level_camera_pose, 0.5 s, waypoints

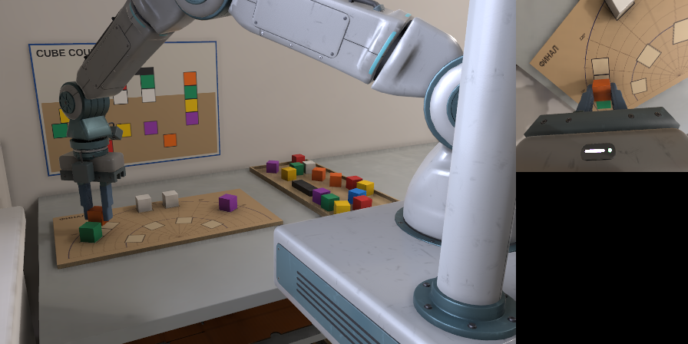R -319 333 837, 0 100 0, 99 0 -17, 29. Base. Camera 382, 0 29 96, 100 1 0
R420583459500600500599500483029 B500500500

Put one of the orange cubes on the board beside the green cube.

R420589459500600500599500483000
